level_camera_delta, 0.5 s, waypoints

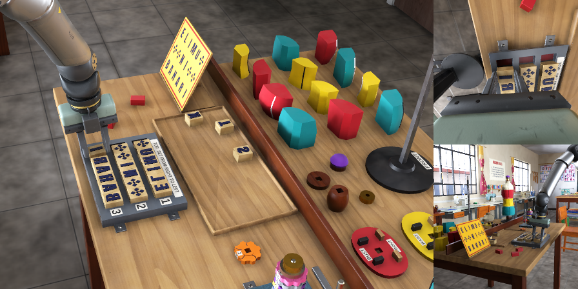R -223 820 1007, 9 100 3, 93 -10 34, 35. Base. Camera 1643, 3 62 78, 100 -5 0

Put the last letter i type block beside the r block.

R503508498497500510515
